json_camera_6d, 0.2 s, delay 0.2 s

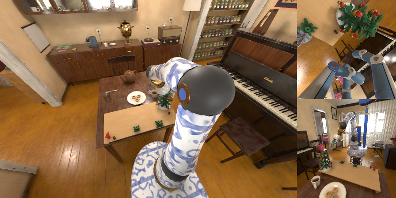R 132 -25 691, 43 41 80, 74 -68 -5, 36, tips 0 28 102, 22 13 147, -22 12 146. Base. Head -18 47. Camera 777, 0 -68 -73
{"arm": {"position": [0.132, -0.025, 0.691], "rotation": [-0.523, -0.613, 0.593, 0.736, -0.675, -0.049], "gripper": 0.036, "thumb": [0.000, 0.028, 0.102], "index": [0.022, 0.013, 0.147], "middle": [-0.022, 0.012, 0.146]}, "base": [0.000, 0.000, 0.000], "head": [-0.313, 0.820]}

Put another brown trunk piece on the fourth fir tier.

{"arm": {"position": [0.147, 0.016, 0.702], "rotation": [-0.737, -0.485, 0.471, 0.613, -0.773, 0.164], "gripper": 0.036, "thumb": [0.000, 0.029, 0.103], "index": [0.022, 0.013, 0.147], "middle": [-0.022, 0.012, 0.147]}, "base": [0.000, 0.000, 0.000], "head": [-0.314, 0.819]}
